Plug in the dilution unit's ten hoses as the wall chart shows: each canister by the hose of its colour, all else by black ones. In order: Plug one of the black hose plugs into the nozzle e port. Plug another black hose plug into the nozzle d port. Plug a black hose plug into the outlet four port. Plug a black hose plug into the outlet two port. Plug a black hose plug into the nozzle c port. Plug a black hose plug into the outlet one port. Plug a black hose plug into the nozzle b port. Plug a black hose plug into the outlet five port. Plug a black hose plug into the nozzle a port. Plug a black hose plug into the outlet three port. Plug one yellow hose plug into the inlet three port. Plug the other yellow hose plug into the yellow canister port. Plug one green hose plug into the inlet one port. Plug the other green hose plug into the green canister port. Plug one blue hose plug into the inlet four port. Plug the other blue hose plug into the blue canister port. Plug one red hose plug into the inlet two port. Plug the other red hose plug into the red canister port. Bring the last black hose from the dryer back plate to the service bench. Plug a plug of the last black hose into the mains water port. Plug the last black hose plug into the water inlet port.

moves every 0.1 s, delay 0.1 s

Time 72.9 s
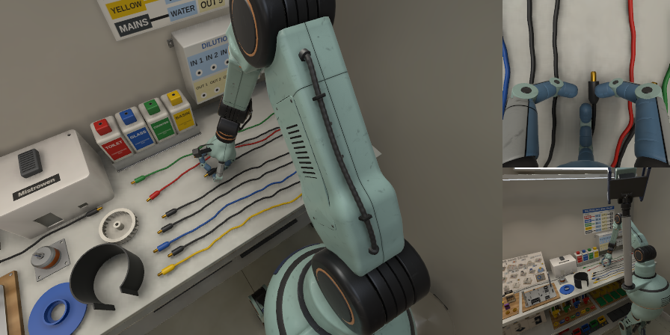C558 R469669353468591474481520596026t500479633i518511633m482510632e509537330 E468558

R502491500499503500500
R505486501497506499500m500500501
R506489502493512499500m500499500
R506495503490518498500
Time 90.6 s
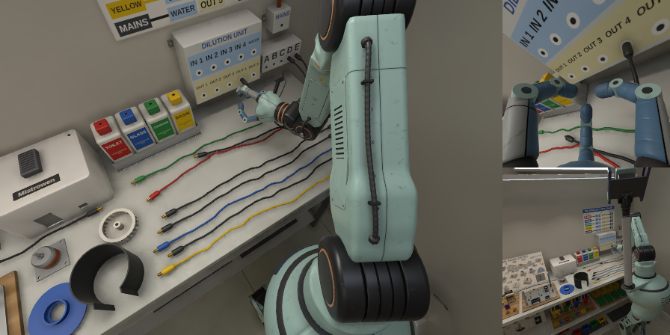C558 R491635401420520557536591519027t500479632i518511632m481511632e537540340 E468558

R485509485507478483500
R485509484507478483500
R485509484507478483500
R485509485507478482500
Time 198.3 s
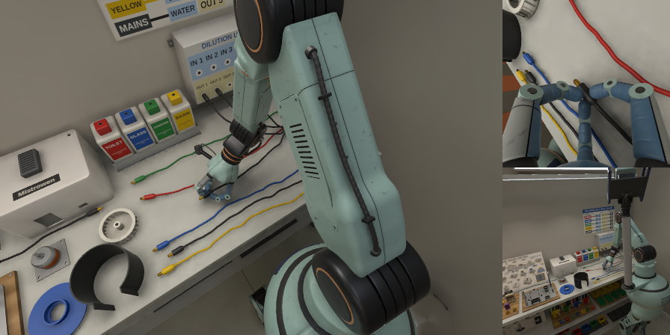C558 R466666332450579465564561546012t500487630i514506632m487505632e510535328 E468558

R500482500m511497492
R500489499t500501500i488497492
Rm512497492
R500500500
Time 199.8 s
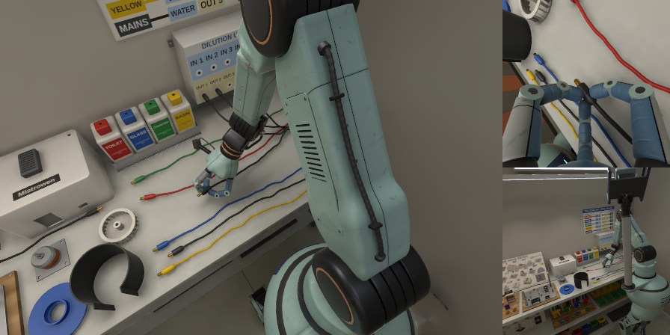C558 R466660331450579465564562545012t500487630i514506632m487505632e512530324 E468558

R508476513499512502500i487498491m513498491
R515473525498516503500
R520475535497519503500
R523477541497521503500
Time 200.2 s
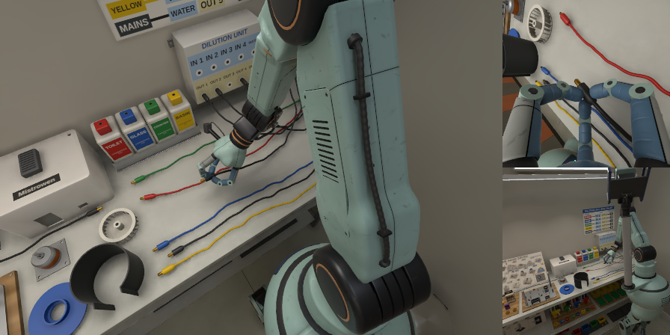C558 R471650340441576474570565531012t500487630i514506632m487505632e519524321 E468558

R524478542497522504500t500499501
R524479541498521503500m513499491
R523479542498521503500t500499502
R524480544498522503500
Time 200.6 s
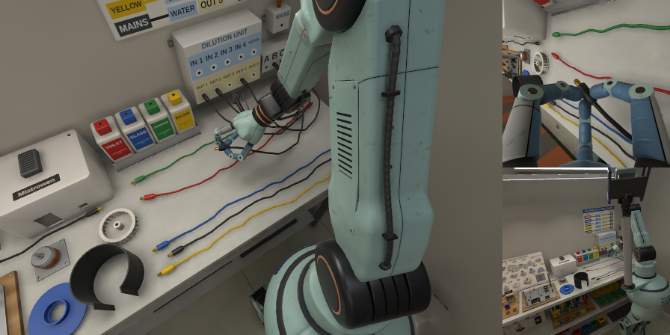C558 R483639361431572494572569501013t500486631i514506632m487505632e531520319 E468558

R524482544498522503500
R524486544498521503500
R525490545498521503500
R525493546498522504500
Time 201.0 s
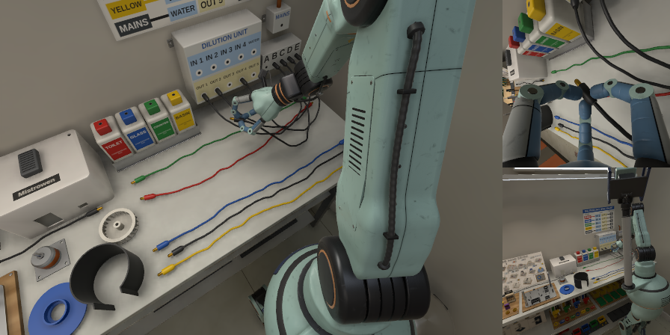C558 R492633379429569512566572478013t500486632i514506632m487506632e536520319 E468558

R526495546498522504500
R525498545498522503500
R525498547498522503500
R522501547498521503500m514498491
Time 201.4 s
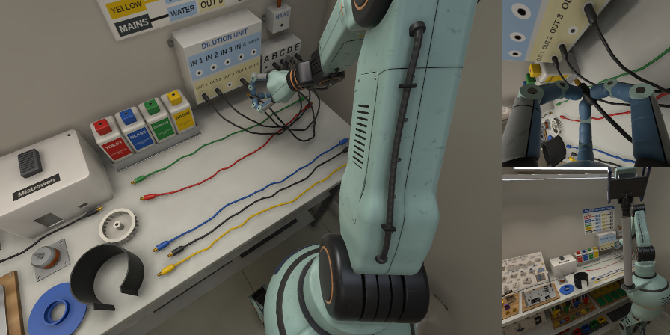C558 R503630400432566533551574456013t500486632i514506632m487506632e540522323 E468558

R518504547498521503500
R509510541498519502500
R501514534499516501500
R495515527499513501500
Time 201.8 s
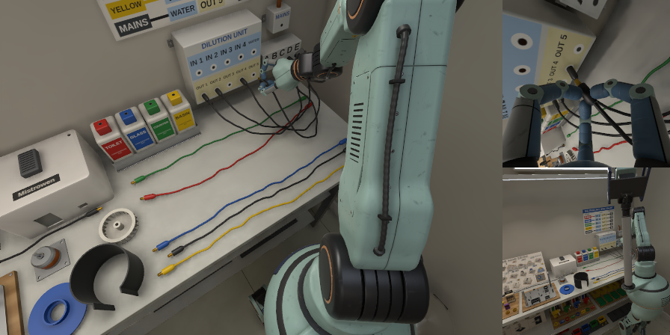C558 R510633420441564549532574441014t500485632i514506632m487506632e542528329 E468558

R493514518499510501500
R493512512i487497491
R494509509
R497505505
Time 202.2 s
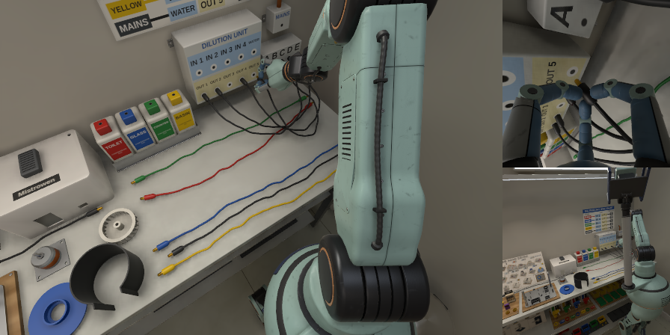C558 R508639428446564555524574437013t500485632i514506632m487506632e539534335 E468558

R499502501
hold
Rm514499491
hold
hold
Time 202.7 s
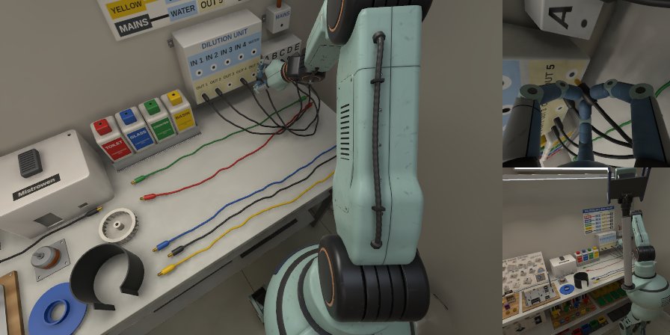C558 R507639429447564555524574437013t500485632i514506632m487506632e539535336 E468558

hold
R499500502
R498500504501500500500
R497501505
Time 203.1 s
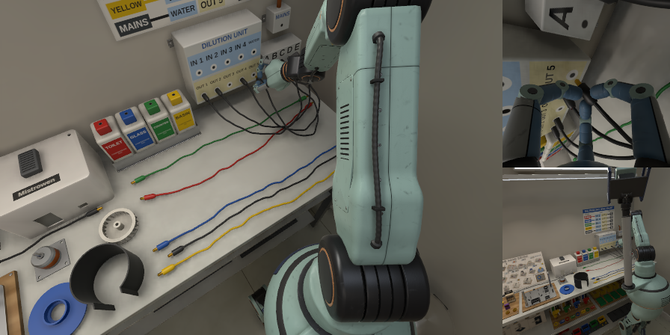C558 R507639429447564555524574437014t500485632i514506632m487506632e539535336 E468558

R497501505
R497500504
R497499504501500501500
R497499505503500502500
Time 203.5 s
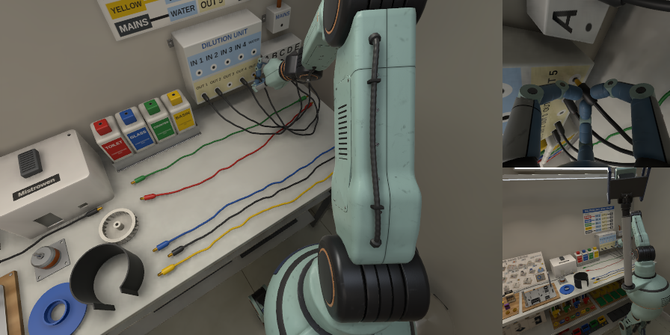C558 R506639431447564556524574438014t500485632i514506632m487506632e538536337 E468558

R497499504505501503500
R499499502
Rt500504495i489495493m510495493
hold
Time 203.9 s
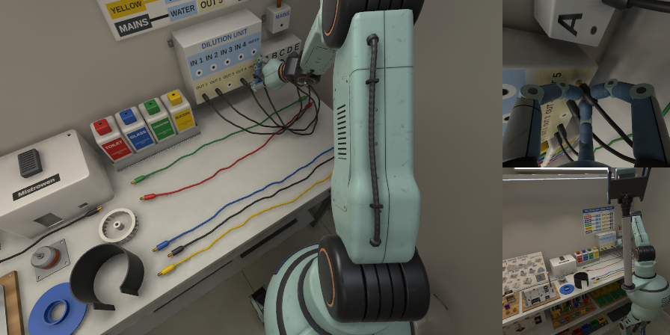C558 R505639433445560559521578441014t500486632i515507632m488507632e538537338 E468558

Rt500503496
Rt500501500
hold
R499500502501500501500t500501500i488495492m512495492
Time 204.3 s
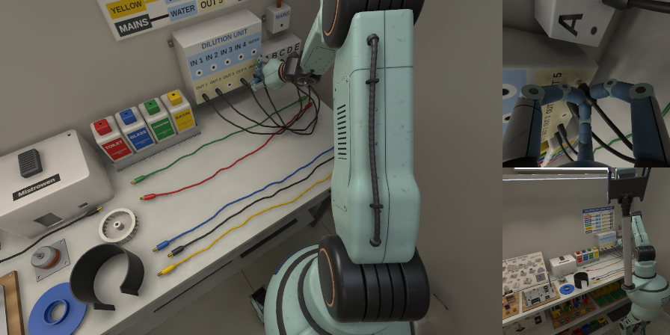C558 R505639433445559559521578441011t500489628i514506632m487506632e538537338 E468558

R498499503503501502500t500503498i485494489m515493489
R498498504505501503500
R497499505504501502500
R497499506t500503499
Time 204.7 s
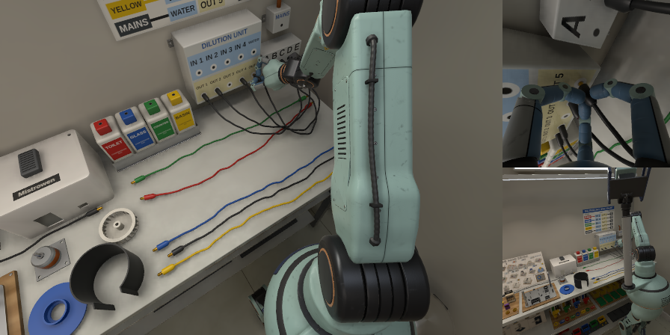C558 R505639434444555562518581444011t500490627i514506632m487505632e538538339 E468558

R497499505
R497499504i485493490
Rm516494488
hold
